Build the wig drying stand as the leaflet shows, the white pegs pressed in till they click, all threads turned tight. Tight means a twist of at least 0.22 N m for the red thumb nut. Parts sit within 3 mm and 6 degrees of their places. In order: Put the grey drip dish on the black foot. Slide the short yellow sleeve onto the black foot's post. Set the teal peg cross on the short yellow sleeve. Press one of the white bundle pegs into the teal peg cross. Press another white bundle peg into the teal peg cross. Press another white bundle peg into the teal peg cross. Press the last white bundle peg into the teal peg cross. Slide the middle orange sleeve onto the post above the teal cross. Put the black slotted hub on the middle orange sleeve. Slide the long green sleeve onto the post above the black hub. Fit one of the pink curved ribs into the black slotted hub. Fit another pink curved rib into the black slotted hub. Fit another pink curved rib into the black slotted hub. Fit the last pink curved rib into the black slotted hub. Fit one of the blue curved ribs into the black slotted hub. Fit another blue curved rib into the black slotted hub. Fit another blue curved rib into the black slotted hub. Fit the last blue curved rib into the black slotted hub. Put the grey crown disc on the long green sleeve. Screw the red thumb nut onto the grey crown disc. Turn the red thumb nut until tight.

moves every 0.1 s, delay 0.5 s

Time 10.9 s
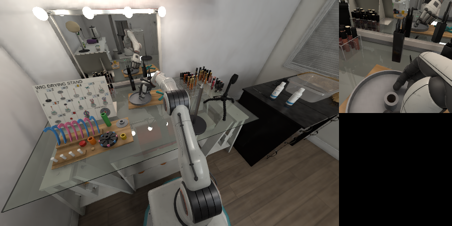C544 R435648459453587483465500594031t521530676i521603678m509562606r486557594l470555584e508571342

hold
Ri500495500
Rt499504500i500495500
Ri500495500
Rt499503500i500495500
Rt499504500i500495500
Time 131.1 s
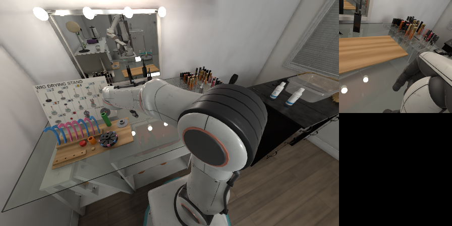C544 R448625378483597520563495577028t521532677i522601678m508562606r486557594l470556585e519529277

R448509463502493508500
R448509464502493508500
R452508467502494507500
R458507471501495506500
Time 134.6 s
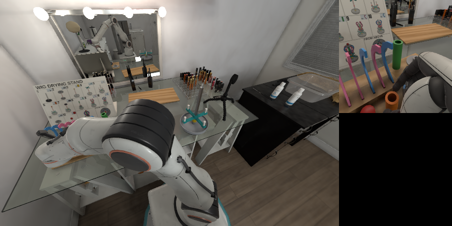C544 R385644343455586523546500589024t521535677i521599678m508562606r486557594l470556585e490538278

Rt500501500i500496500
Rt501511497i501488496m501500498r500500498l500500498
Rt502522493i503478492m501499495r500500496l501500496
Rt503532488i505470488r500500496
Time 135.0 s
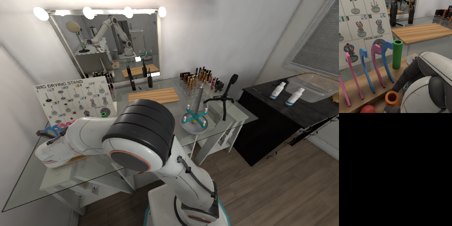C544 R385644343455586523546500589014t521542677i522593679m508562606r486557594l470556585e490538278

Rt503531489m500500495r500500496l501501496
Rt503531489i505470489m500500495r500500496l501501496
Rr500500496
Rm500500496r500501496l500501497
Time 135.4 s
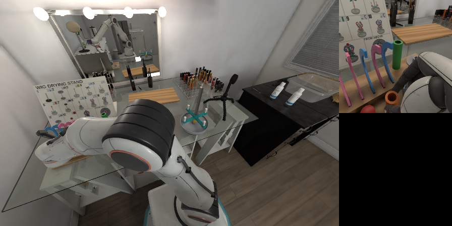C544 R385644343455586523546500589012t521543677i522589678m509562604r486557592l470556583e490538278

Rm500500496r500501496l500501497
R501495500
R502490500m500500496r499501496l500501497
R506482500500499500500
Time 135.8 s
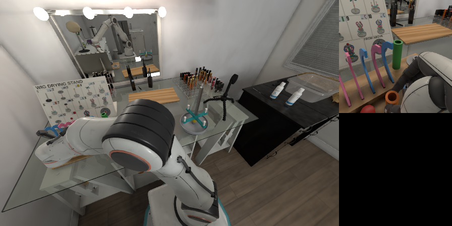C544 R385644343455586523546500589010t521544676i523589678m509561597r486557587l470557578e490538278

R513475500m500501497r499502498l500501498
R525466501500499500500
R535461502500498500500m500502498r500502499l500501499
R544457503500497500500
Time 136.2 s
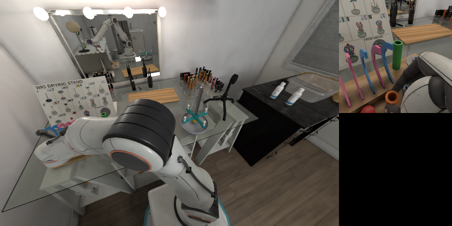C544 R385642343455586523546500589010t521544676i523589678m510561593r486558583l470558575e491537278

R549456503500497499500
R551456502500497499500
R552456502500497499500
R551457503500497499500
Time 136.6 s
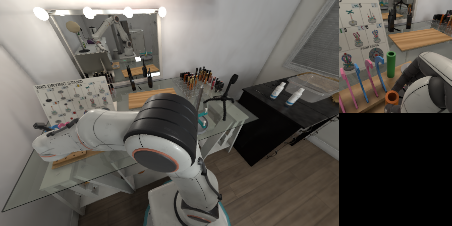C544 R394628344454586522544500590011t521544676i523589678m510563590r486560580l469559573e505532275

R551456503500498499500
R549456504498500495500
R545455506496502491500
R543454507493503489500t504530490r500501499
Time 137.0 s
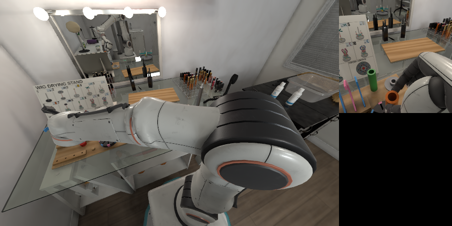C544 R416609345453586519539500592011t521544676i523589678m510564589r486560580l469560572e532529268

R544453508490502488500
R546453509489500490500
R547454510488498493500
R547460510488495496500
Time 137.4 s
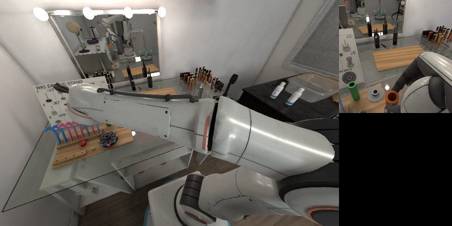C544 R437590347458589516537501593011t521544676i523589678m510564589r486560580l469560572e550532260

R545468511489493499500
R543477511491493501500
R541485511493493503500
R539491510495493505500t505531489
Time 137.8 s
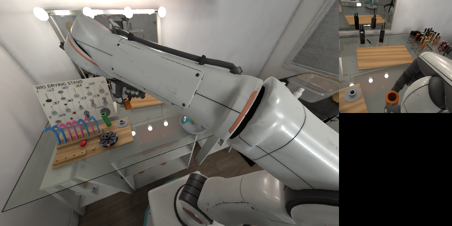C544 R457570350470595501538511592011t521544676i523589678m510564589r486561579l469560572e548533254

R538493510496493506500
R539497509498493506500
R539501508501494506500
R539501507502495507500
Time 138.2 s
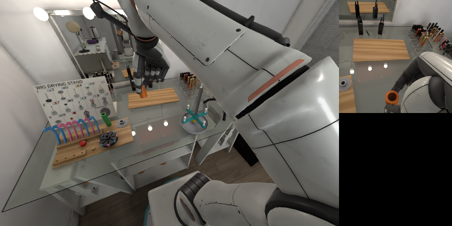C544 R476559353468593484527525593011t521544676i523589678m510564589r486561579l469560572e540532248

R540501507502495507500
R543502507504496506500
R546503506507498506500
R550503505509499505500
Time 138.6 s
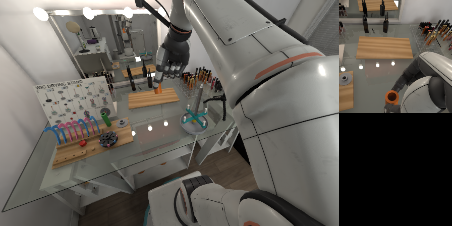C544 R492557357460589477513531594011t522544676i523589678m510564589r486561579l469560572e530533244

R555503504511501503500
R559503504512503501500
R561503504513505498500
R559503507512506496500
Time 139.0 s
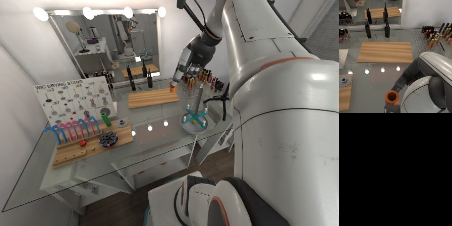C544 R511557360451585480504525597011t522544676i523589678m510564589r486561579l469560572e521532246

R551502516507503496500
R542501526502499497500
R527501533499498499500
R513500534499498500500
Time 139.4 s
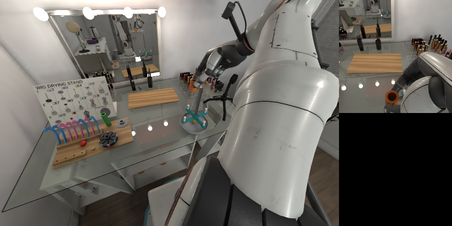C544 R536558363448585498507506600011t522544676i523589678m510564589r486561579l469560572e513532250

R502500527
R497500518501500499500
R496499509
R497500503
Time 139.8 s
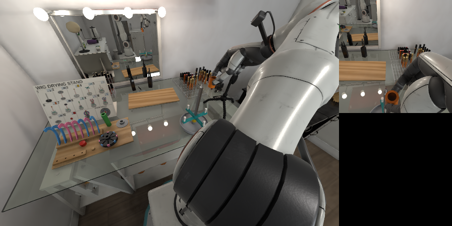C544 R555559374450586504508500600011t522544676i523589678m510564589r486561579l469560572e520529263

hold
hold
hold
hold
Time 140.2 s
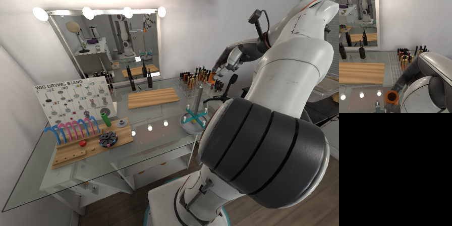C544 R556559382450587503507500600011t522544676i523589678m510564589r486561579l469560572e526529268

hold
R499500499
hold
R499500500
hold
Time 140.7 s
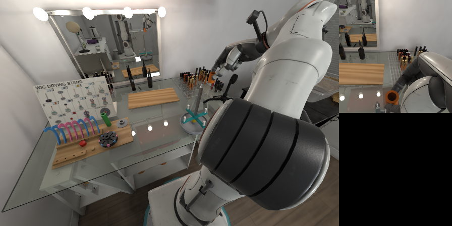C544 R555559382450587504507500600011t522544676i523589678m510564589r486561579l469560572e525529268

hold
R497499500
R494499500
R489499500500500501500
R484499501
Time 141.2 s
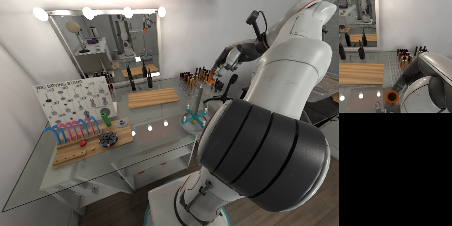C544 R555559382450587504507500600011t522544676i523589678m510564589r486561579l469560572e525529267

R482501501500500501500
R483503501
R488506501
R494508501
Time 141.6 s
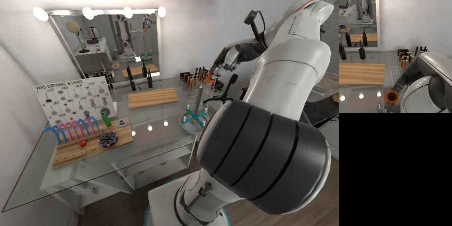C544 R552559382450586504507500600011t522544676i523589678m510564589r486561579l469560572e524529266

R499510500
R500511500
R500513500
R500513500
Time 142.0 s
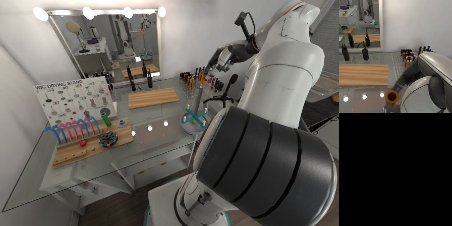C544 R545560383449586504507500600011t522544676i523589678m510564589r486561579l469560572e523529263

R500515499
R500519499
R500526500
R500533500
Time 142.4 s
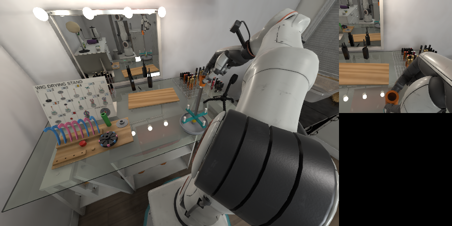C544 R545566383449586504507500600011t522544676i523589678m510564589r486561579l469560572e522529262

R500537500
R500540500500500500500
R500541500
R501542500
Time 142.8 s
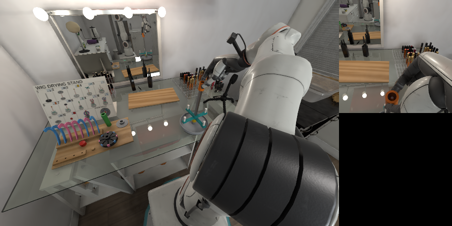C544 R545575383449586504507500600011t522544676i523589678m510564589r486561579l469560572e521529262

R501542500
R500541500
R499538500
R500533500
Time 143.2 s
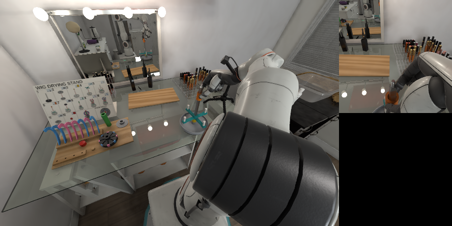C544 R545592383449586503507500600011t522544676i523589678m510564589r486561579l469560572e522529262

R500525500
R500517500
R500510500
R500505500
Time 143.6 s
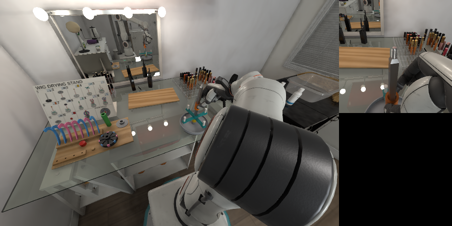C544 R545611383448586503507500600011t522544676i523589678m510564589r486561579l469560572e524529265

R500502500
hold
hold
Rt502522493i503479493
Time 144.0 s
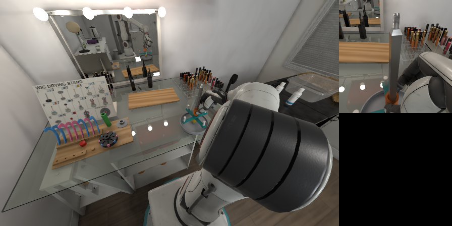C544 R545619383449586504507500600011t523544676i523589678m510564589r486561579l469560572e525529268

Rt501506499i501494499
Rt500499500i500501500
Rt500499500i500501500
R500500500t500499500i500502500
Rt500498500i500502500
Rt500494500i500506500m500499503r500499502l500499502
Rt499489500i499509500m500499508r500498506l501497504
Rt499492500m499499508r500498505l501497508
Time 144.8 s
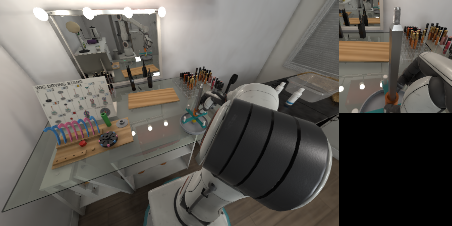C544 R545620383449586504507500600014t523542677i523591678m510564589r486561579l469560572e525529268

Rt499496500m499500509r500498509l501499504
Rm499500508l500500502
Rm500500503r500499507l500500502
R500499500m500500503r500500503
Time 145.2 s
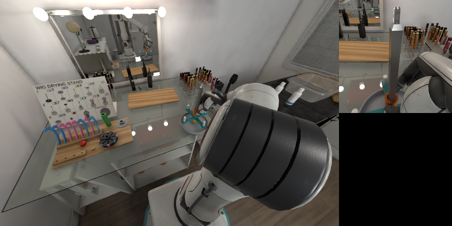C544 R545620383449586504507500600020t522538677i523595678m510563591r486560581l469559573e526529268

R504497499m500500503r500500503l500500502
R509494499m500500503l501500502
R515488498m500500502l501500502
R520482497
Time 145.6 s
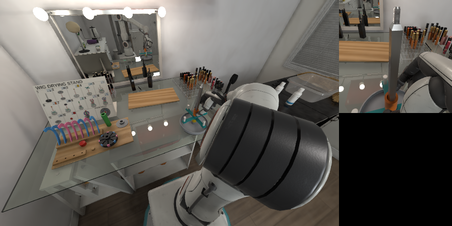C544 R545620383449586504507500600029t521531677i522602678m509562602r486557590l469557579e526529268

R523474492l500499502
R522466486
R518457479
R512451474
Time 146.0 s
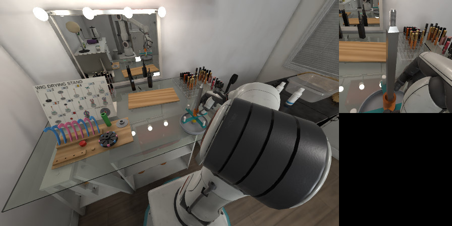C544 R548618383449586504507500600029t521531677i522602678m509562605r486557594l469557582e526529268

R509446470l501500501
R507444467
R507444467
R506445468
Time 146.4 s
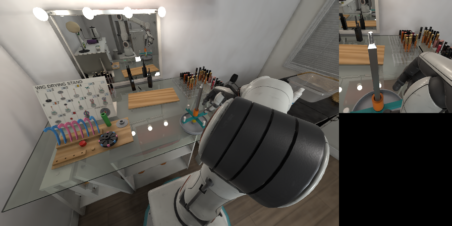C544 R557605378449586504508499600029t521531677i522602678m509562605r486557594l469556584e524529266

R501450470498499501500
R493461474
R480479481
R468496488498498501500
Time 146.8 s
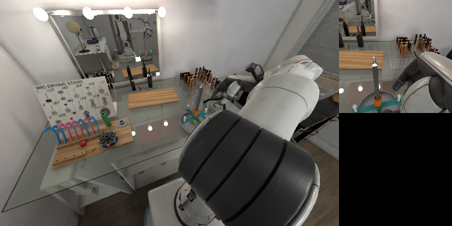C544 R562582365449586505508499600029t521531677i522602678m509562605r486557594l470556585e516530261

R457513497494494504500
R453524505490490507500
R450529509489489507500
R446531510489489506500
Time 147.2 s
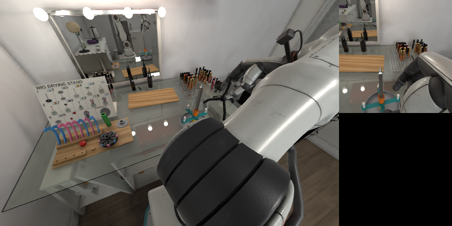C544 R561562353449586505508499600029t521531677i522602678m509562605r486557594l470556585e510531258

R444531509490491504500
R443531508490493502500
R442530507491495500500
R442529506492497497500
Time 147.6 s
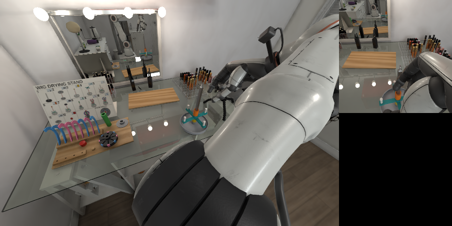C544 R542569352444582491498510600029t521531677i522602678m509562605r486557594l470556585e510532252

R444526504494499495500
R445525503496500493500
R447523502498503491500
R451520500500505490500
